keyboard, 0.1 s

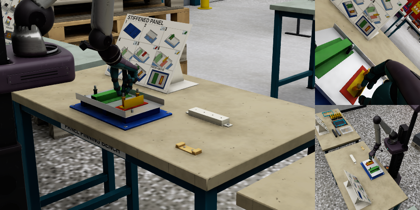R -134 544 1747, 1 100 1, 57 -1 82, 18, tips 15 30 124, 23 62 124, 7 64 125, -10 40 66, -22 40 59. Camera 653, -1 32 95, 100 2 0

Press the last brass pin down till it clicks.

> f2
